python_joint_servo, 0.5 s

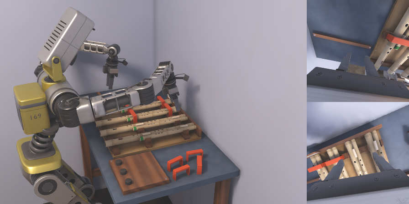R joints 98 12 -97 59 -93 82 62, 605 -76 156, 25 -4 -97, -24 -97 -2, 87. L joints 113 61 -113 103 -74 94 34, 398 307 147, -17 2 -98, -10 -100 0, 40. Torso joints 362. Base. Camera -226 -1457 988, 41 79 -45, 89 -46 0
right.servo_j([1.713, 0.208, -1.685, 1.037, -1.624, 1.431, 1.084])
right.gripper.move(0.087)
left.servo_j([1.979, 1.059, -1.971, 1.803, -1.291, 1.635, 0.600])
left.gripper.move(0.040)
torso.move(0.362)
base.move(0.000, 0.000, 0.000)

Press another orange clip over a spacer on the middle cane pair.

right.servo_j([1.722, 0.556, -1.674, 1.251, -1.580, 1.488, 1.042])
left.servo_j([1.980, 1.058, -1.971, 1.804, -1.291, 1.635, 0.601])
